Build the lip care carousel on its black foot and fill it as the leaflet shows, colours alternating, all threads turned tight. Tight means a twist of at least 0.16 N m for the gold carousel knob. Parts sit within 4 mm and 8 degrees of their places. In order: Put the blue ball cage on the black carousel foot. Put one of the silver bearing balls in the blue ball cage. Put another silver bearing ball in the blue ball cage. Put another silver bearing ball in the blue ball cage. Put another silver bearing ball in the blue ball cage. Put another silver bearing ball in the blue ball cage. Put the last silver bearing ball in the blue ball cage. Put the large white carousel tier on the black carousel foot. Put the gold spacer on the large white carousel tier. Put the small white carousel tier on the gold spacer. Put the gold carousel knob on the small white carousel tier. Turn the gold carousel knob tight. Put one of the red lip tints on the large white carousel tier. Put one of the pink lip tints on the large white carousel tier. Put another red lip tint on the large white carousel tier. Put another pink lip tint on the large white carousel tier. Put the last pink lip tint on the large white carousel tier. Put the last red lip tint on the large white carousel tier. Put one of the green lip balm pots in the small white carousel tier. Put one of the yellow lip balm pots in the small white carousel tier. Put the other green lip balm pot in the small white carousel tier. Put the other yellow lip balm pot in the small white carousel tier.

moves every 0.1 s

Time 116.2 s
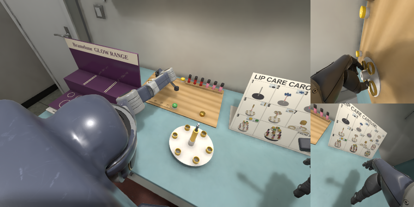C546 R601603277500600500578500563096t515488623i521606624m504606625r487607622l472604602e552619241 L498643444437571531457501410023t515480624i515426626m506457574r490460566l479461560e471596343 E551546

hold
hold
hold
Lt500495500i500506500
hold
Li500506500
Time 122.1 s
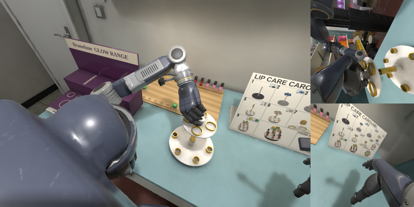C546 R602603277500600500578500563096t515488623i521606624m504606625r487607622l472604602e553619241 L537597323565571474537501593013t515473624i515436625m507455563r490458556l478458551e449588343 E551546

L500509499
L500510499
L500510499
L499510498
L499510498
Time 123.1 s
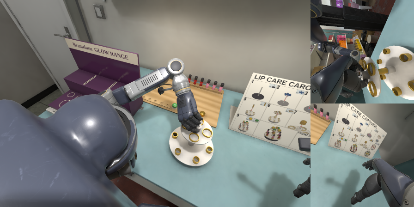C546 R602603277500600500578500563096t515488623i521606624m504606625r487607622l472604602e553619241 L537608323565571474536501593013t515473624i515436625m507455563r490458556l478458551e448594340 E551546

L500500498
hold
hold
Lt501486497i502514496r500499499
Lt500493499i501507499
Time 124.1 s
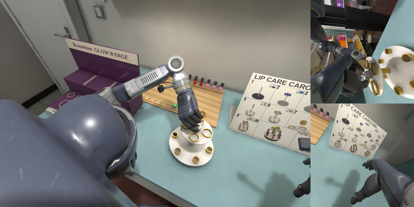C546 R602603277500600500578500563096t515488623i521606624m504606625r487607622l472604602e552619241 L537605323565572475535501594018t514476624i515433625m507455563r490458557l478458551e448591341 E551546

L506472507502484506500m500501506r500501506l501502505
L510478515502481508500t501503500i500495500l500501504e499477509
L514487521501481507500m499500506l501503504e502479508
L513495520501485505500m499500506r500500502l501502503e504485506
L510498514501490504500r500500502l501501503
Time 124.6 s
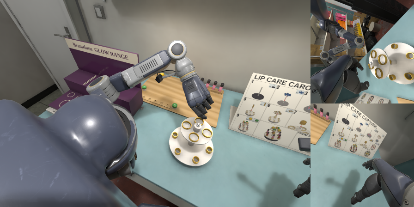C546 R602603277500600500578500563096t515488623i521606624m504606625r487607622l472604602e553619241 L542596332561579495506501600025t515481624i515426625m506456570r490459562l479461556e448581345 E551546

L505499506500495502500m500500502r500500502l500500502
Lm500500501r500500502
Lr500500502l500500501
hold
hold
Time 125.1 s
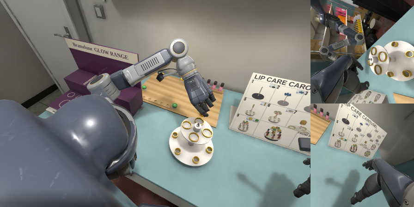C546 R602603277500600500578500563096t515488623i521606624m504606625r487607622l472604602e553619241 L544595335559581499500501600025t515481624i515426625m506456574r490459566l479461559e449580346 E551546

Le496485502
Ll500500501e491471503
Le489465502
Le492464501
Le494464500
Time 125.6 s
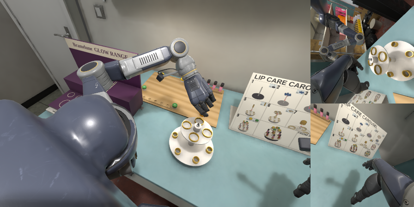C546 R602603277500600500578500563096t515488623i521606624m504606625r487607622l472604602e553619241 L544596335559581499500501600025t515481624i515426625m506456574r490459566l479461560e444566346 E551546

Le498464499
Le499468498
hold
hold
hold
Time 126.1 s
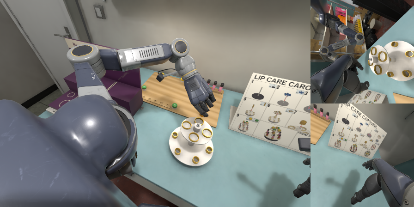C546 R602603277500600500578500563096t515488623i521606624m504606625r487607622l472604602e552619241 L544596335559581499500501600025t515481624i515426625m506456574r490459566l479461560e443553346 E551546

L500499499
R500496498e500496500 L500496499e501493500
R500490498e500490500 L500490498e501487500
R500484498e500484500 L500484498e501484500
R499479499e501480501 L500479498e501482500
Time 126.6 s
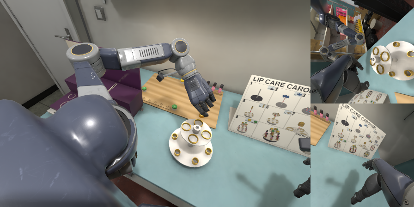C546 R602603277500600500578500563096t515488623i521606624m504606625r487607622l472604602e552618241 L544595335559581499500501600025t515481624i515426625m506456574r490459566l479461560e443551345 E551546

R499475499e502477503 L499475498e501479500
R500474498e502476504 L499474499e501478500
R500477498e501478502 L500477499e501480500
R500480499e501480500 L501479498e501481501
R500482499e500481499 L500481498e501482501
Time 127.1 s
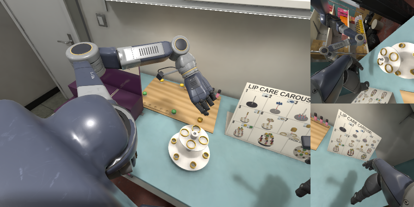C546 R601601277500600500578500563096t515488623i521606624m504606625r487607622l472604602e553618242 L544594335559581499500501600025t515481624i515426625m506456574r490459566l479461560e443552345 E551546

R500481498e500481500 L500480498e501481500
R500481498e500481500 L500481499e501482500
R500479499e500480500 L500480499e501481501
R500479499e500479500 L500479498e501480500
R500479498e500480500 L500479498e501480500
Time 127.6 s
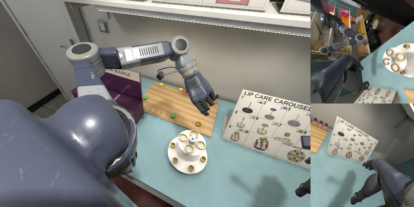C546 R602601277500600500578500563096t515488623i521606624m504606625r487607622l472604602e553618242 L544594335559581499500501600025t515481624i515426625m506456574r490459566l479461560e443552345 E551546

R500480498e500480500 L499480498e501481500
R500481498e500481499 L499480498e501481500
R499481498e500481499 L500480498e501481501
R499479498e500480500 L500479499e501480501
R500479499e500479500 L500479499e501480501
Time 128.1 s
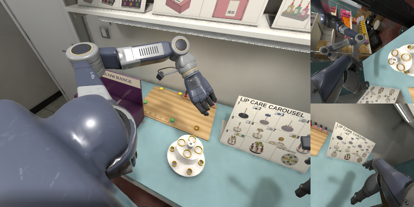C546 R601601277500600500578500563096t515488623i521606624m504606625r487607622l472604602e553618242 L544594335559581499500501600025t515481624i515426625m506456574r490459566l479461560e443552345 E551546

R500481499e499480499 L500481498e501480501
R500485498e497484496 L500485498e501482501
R500491498e498489496 L500490498e501488501
hold
hold
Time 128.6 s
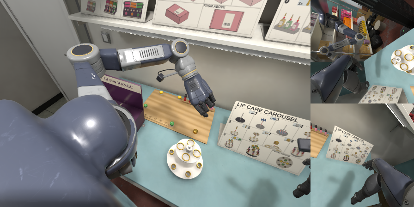C546 R602604277500600500578500563096t515488623i521606624m504606625r487607622l472604602e552619241 L544596335559581499500501600025t515481624i515426625m506456574r490459566l479461560e443553345 E551546

R500498499
hold
hold
Le501504501
Le501518502
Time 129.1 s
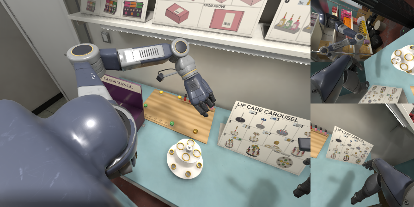C546 R602603277500600500578500563096t515488623i521606624m504606625r487607622l472604602e552619241 L544596335559581499500501600025t515481624i515426625m506456574r490459566l479461560e443553345 E551546

Re501500501 Le503534503
Le505541502
Le509541501
Le513539500
Le515539498
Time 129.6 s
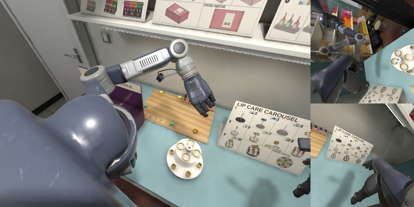C546 R602603277500600500578500563096t515488623i521606624m504606625r487607622l472604602e553619241 L544596335559581499500501600025t515481624i515426625m506456574r490459566l479461560e446574346 E551546

R500499498 Le517538496
Le520536495
Le521533494
L501502499501497501500e514522495
L502505500501494502500e504509497
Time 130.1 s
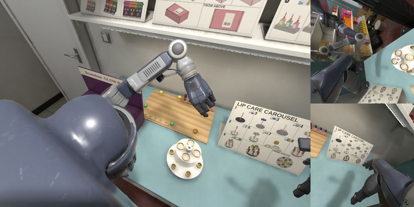C546 R601603277500600500578500563096t515488623i521606624m504606625r487607622l472604602e552619241 L544596335559581499499501600025t515481624i515426625m506456574r490459566l479461560e455592343 E551546

L503510502500489503500
L504516505499484504500
L506521508499480505500
L508525509499477506500e497516490
L509526510498475506500e497517489
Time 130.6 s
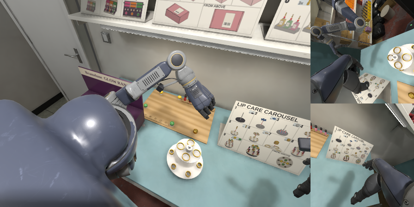C546 R602603277500600500578500563096t515488623i521606624m504606625r487607622l472604602e553619241 L547607340549586517467501594025t515481624i515426625m506456574r490459566l479461560e453598339 E551546

L509527510498474505500e496513491
L509527511497474505500
L508527511496474505500
L508526511496474505500
L509527511496474504500
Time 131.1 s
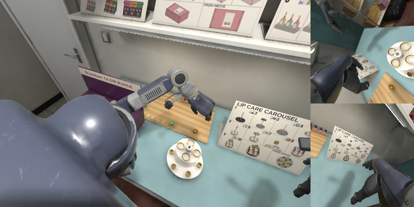C546 R601603277500600500578500563096t515488623i521606624m504606625r487607622l472604602e553619241 L551622348527592529425501567025t515481624i515426625m506456574r490459566l479461560e452605334 E551546

L509527511495474504500
L509527512495474503500
L509528513495474503500e508509494
L509528512494474502500e510509494
L509527512494474501500
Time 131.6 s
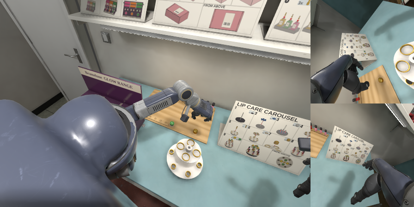C546 R601603277500600500578500563096t515488623i521606624m504606625r487607622l472604602e552619241 L555637355508596528404500527025t515481624i515426625m506456574r490459566l479461560e456611330 E551546

L508527513494474500500
L508528513494474500500
L508528513494474500500
L508528513494474499500
L507528513494474498500
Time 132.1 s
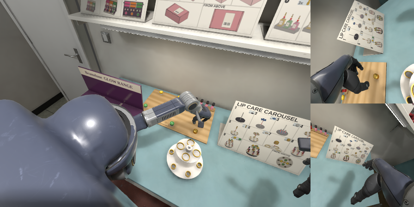C546 R601603277500600500578500563096t515488623i521606624m504606625r487607622l472604602e552619241 L559654363496599515404500473025t515481624i515426625m506456574r490459566l479461560e464618325 E551546

L507530514494474497500e515508492
L507532514495474496500e516507493
L506534512495475496500
L506536511496477496500
L504533508497483497500
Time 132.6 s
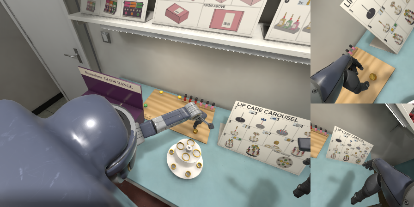C546 R601603277500600500578500563096t515488623i521606624m504606625r487607622l472604602e552619241 L563671369498600503424500435025t515481624i515426625m506456574r490459566l479461560e472622320 E551546

L502526505499489498500
L501517502500494499500
L500508500500497500500
L500502499
hold
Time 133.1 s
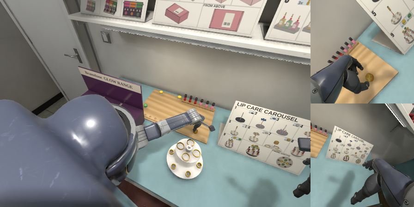C546 R601603277500600500578500563096t515488623i521606624m504606625r487607622l472604602e552619241 L564682372500600500435500424025t515481624i515426625m506456574r490459566l479461560e475623319 E551546

hold
hold
L499499499
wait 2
L500504498
L500510498500500499500
L500514498
L500516498
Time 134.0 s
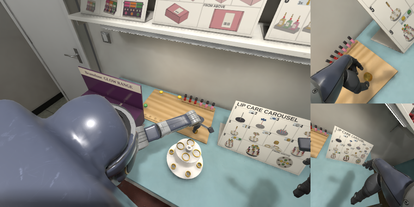C546 R601603277500600500578500563096t515488623i521606624m504606625r487607622l472604602e552619241 L564686372500600500435500424025t515481624i515426625m506456574r490459566l479461560e476624318 E551546

L499515498
L499512498
hold
L500501499
hold
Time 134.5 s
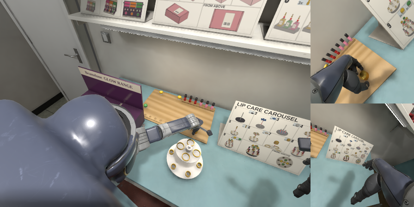C546 R601603277500600500578500563096t515488623i521606624m504606625r487607622l472604602e552619241 L564691371501600500435500424025t515481624i515426625m506456574r490459566l479461560e477624317 E551546

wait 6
L500499499t500495500i500505500
hold
hold
Lt500496500i500505500
Lt500496500i500505500
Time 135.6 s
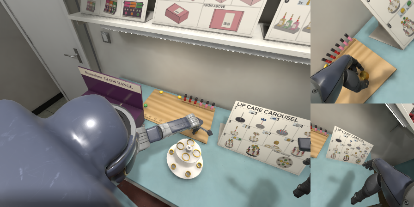C546 R601603277500600500578500563096t515488623i521606624m504606625r487607622l472604602e552619241 L564691371501600500435500424018t515476624i515430625m506456574r490459566l479461560e477624317 E551546

Li500505500
Lt500501500i500501500
Lt500493498i501507498m500500499r500500499l500499499
Lt501485496i502515496m500500497r500500497l501500497
Lt502480494i503519494
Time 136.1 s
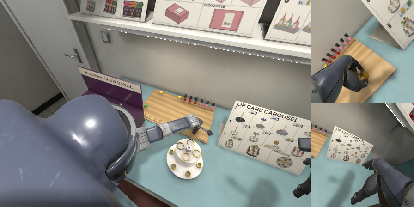C546 R601603277500600500578500563096t515488623i521606624m504606625r487607622l472604602e552619241 L564691371500600500435500424013t515473624i516434625m506456573r490459565l479461559e477624317 E551546

L499495499500501500500m500500497r500500497l501499497
L499489499t502481495i502519494m500500497r500500497l501500497e497497506
L498479496500503500500m500500497
L495469490500507500500m500500497r500500497l500500498
L490462481500511500500
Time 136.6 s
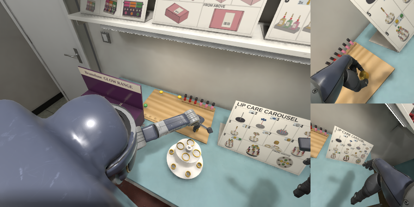C546 R601603277500600500578500563096t515488623i521606624m504606625r487607622l472604602e552619241 L563680369501600500429501429012t515473624i515435625m506456567r491459560l479461554e473624318 E551546

L485459472500514500500m500500497r499500497l500500498
L482457465500515500500
L479458461499516501500m500500497r500499498l500499498e477504488
L478460459499516501500e479502488
L478461459499516501500e482503487
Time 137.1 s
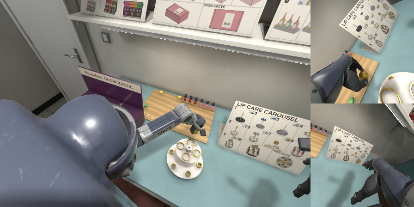C546 R601603277500600500578500563096t515488623i521606624m504606625r487607622l472604602e552619241 L552658350501600500412501452012t515473624i515435625m506456564r490459557l479460552e460628310 E551546

L478461457499516500500m500499499r499499499l500499499e484503488
L477462456499517500500
L477467457499517501500
L478475460500518501500t501481494r500499499l500499500
L482486467500516501500
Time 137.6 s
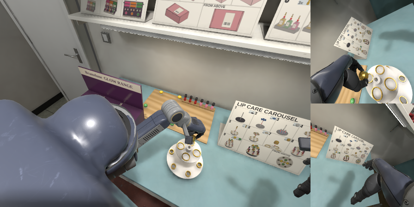C546 R602603277500600500578500563096t515488623i521606624m504606625r487607622l472604602e553619241 L540641328501600501402501482013t515473624i515435625m506455563r490458556l478458551e453629302 E551546

L488497477499513501500
L493503487499509501500
L497504494e495498499
L498503497499501500500e497498501
Le499499501
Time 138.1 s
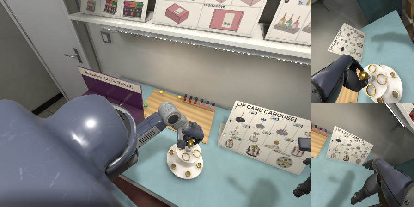C546 R602603277500600500578500563096t515488623i521606624m504606625r487607622l472604602e552619241 L538642323501600500400501492013t515473624i515435625m506455563r490457556l478458551e450629298 E551546

hold
hold
hold
hold
Le495495509
L500499499e484485524
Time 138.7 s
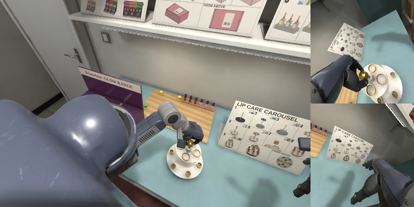C546 R602603277500600500578500563096t515488623i521606624m504606625r487607622l472604602e552619241 L538642323501600499400500492013t515473624i515435625m506455563r490457556l478458551e448628300 E551546

Le478476533
Le478472535
Le480469535
Le483466534
Le487463533
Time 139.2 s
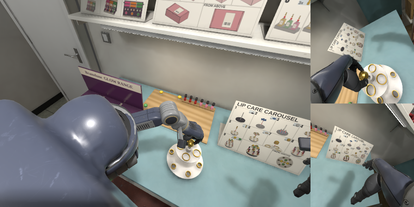C546 R602603277500600500578500563096t515488623i521606624m504606625r487607622l472604602e553619241 L538642323500600499400500492013t515473624i515435625m506455563r490457556l478458551e437613319 E551546

Le490461532
Le494459530
Le497458528
Le501457526
Le505456524
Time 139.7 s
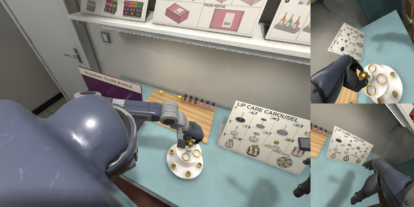C546 R602603277500600500578500563096t515488623i521606624m504606625r487607622l472604602e553619241 L538642323500600499400500492013t515473624i515435625m506455563r490457556l478458551e434590335 E551546

Le508457521
Le511456519
Le515456517
Le517458514
Le518462511
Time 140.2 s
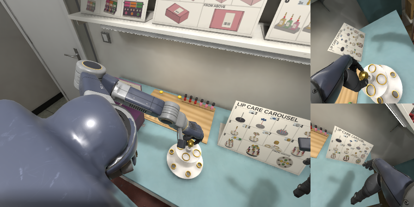C546 R602603277500600500578500563096t515488623i521606624m504606625r487607622l472604602e553619241 L538642323501600499400501492013t515473624i515435625m506455563r490457556l478458551e440566345 E551546

Le519462509
Le521467506
Le521470504
Le516479502
hold
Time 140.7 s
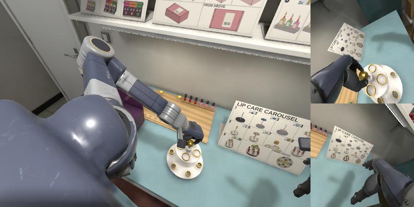C546 R601603277500600500578500563096t515488623i521606624m504606625r487607622l472604602e552619241 L538642323501600499400501492013t515473624i515435625m506455563r490457556l478458551e450549348 E551546

hold
hold
L499501498502501500500
L500502497505501500500
L500502496506500500500
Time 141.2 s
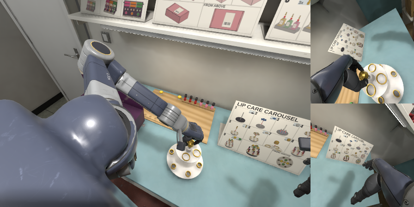C546 R601603277500600500578500563096t515488623i521606624m504606625r487607622l472604602e553619241 L538642323501600503400501493013t515473624i515435625m506455563r490457556l478458551e449551348 E551546

L500502496507500500500
L499502496508500499500
L499503497508499499500
L500503496507500500500
L500504496507500500500
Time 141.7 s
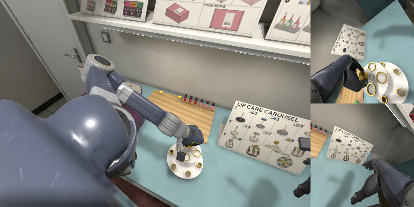C546 R602603277500600500578500563096t515488623i521606624m504606625r487607622l472604602e553619241 L538644322501599516400503493013t515473624i515435625m506455563r490457556l478458551e447563348 E551546

L500506497505500499500
L500507498
L499506499501500500500
L499503498
hold
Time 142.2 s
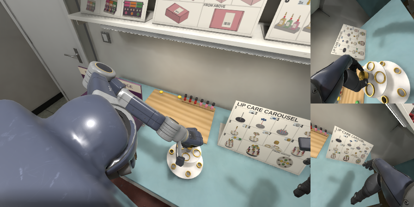C546 R601603277500600500578500563096t515488623i521606624m504606625r487607622l472604602e553619241 L537647322502598521400504493013t515472624i515434625m506455563r490457556l478458551e447569347 E551546

hold
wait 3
Le498504499
Le492516494
Le487525490
Le487527488
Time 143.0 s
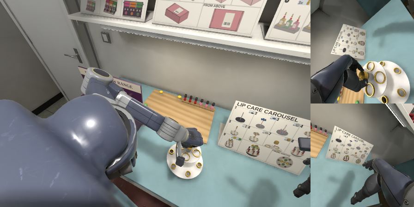C546 R601603277500600500578500563096t515488623i521606624m504606625r487607622l472604602e552619241 L537647322502598521400504493012t515472624i515434625m506455563r490457556l478458551e443575345 E551546

Le489523489
hold
hold
hold
Le496512494
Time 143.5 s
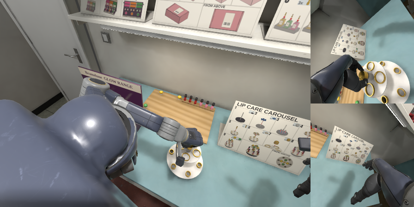C546 R601603277500600500578500563096t515488623i521606624m504606625r487607622l472604602e552619241 L537647322502598521400504493012t515472624i515434625m506455563r490457556l478458551e440581342 E551546

Le491526485
Le489532480
Le491534477
Le493534475
Le495534473
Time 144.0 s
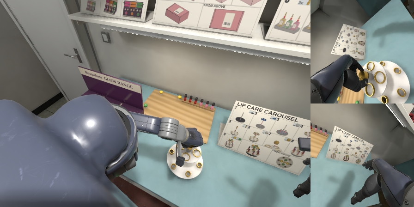C546 R602603277500600500578500563096t515488623i521606624m504606625r487607622l472604602e553619241 L538647322502598521400504493012t515472624i515434625m506455563r490457556l478458551e435597331 E551546

Le498534471
Le500533469
Le503530468
Le504520478
hold
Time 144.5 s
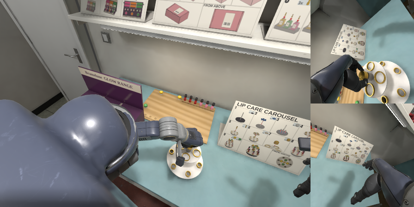C546 R602603277500600500578500563096t515488623i521606624m504606625r487607622l472604602e553619241 L538647322502598521400504493012t515472624i515434625m506455563r490457556l478458551e434613315 E551546

hold
L499500499500509500500
L499501499500519500500t501483495
L498501499500529501500e493463532
L498501499500537501500
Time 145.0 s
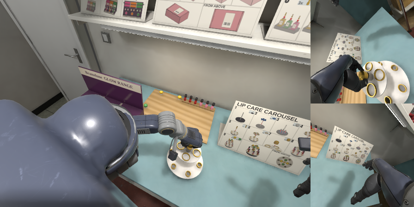C546 R602603277500600500578500563096t515488623i521606624m504606625r487607622l472604602e553619241 L537647322506598520401503513013t514472624i515434625m506455563r490457556l478458551e432604324 E551546

L498501501500540500500t502485496i503518494e505456536
L499501502500540500500
L499501502500541500500
L499500502499545500500
L500501502499549500500
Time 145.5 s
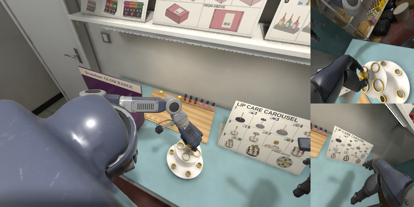C546 R602603277500600500578500563096t515488623i521606624m504606625r487607622l472604602e553619241 L537647323517598511437503578013t515473624i515434625m506455563r490457556l478458551e440590339 E551546

L501501502500551500500
L501500502500551500500e553491521
L501501502500551500500
L502501502500551500500e558486513
L502501502500551500500
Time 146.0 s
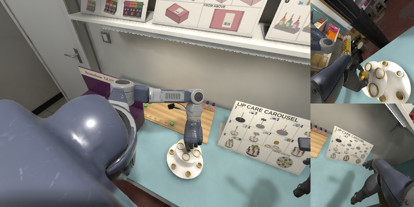C546 R602603277500600500578500563096t515488623i521606624m504606625r487607622l472604602e553619241 L537647323519598491528504596013t516472624i515434625m506455563r490457556l478458551e467585348 E551546

L502501502501550501500e555486503
L502500501501542501500
L502500500501533500500e533490498
L501501500501519500500t499485496i503517495
hold
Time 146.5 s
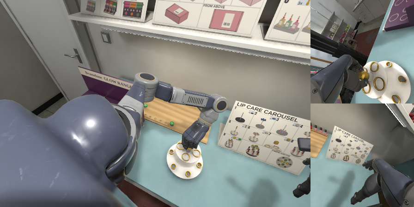C546 R601603277500600500578500563096t515488623i521606624m504606625r487607622l472604602e552619241 L537648324507598480586504550013t516472624i515434625m506455563r490457556l478458551e487580348 E551546

L500500500
hold
Lt501489497i502513496
Lt501496499i501505499
Lt500501500i500499500
Lt500502500i500498500
